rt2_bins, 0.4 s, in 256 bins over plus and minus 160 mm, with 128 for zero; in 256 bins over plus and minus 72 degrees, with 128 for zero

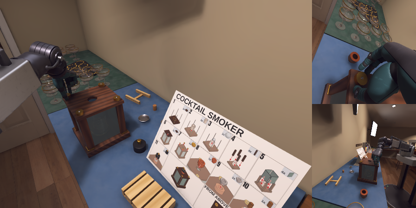R 641 397 1078, 0 -1 -100, 61 79 -1, 33, tips 15 23 121, 24 71 123, 6 72 123, -8 29 74, -18 31 64. Base. Camera 366 -294 1457, 65 52 -56, 61 -79 -2

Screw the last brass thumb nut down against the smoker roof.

0 128 129 128 128 128 192 163 128 128 128 128 128 128 128 128 128 127 129 131 128 129 132 128 128 128
